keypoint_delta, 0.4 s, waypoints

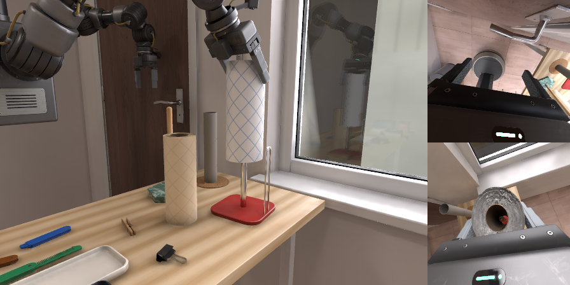R 81 -24 654, 46 79 41, 67 0 -74, 82. L -289 -14 1203, 0 100 0, 74 0 -68, 110. Camera 302, 0 19 98, 100 0 0

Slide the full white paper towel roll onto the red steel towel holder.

R499592499502500497496500504 L500500500
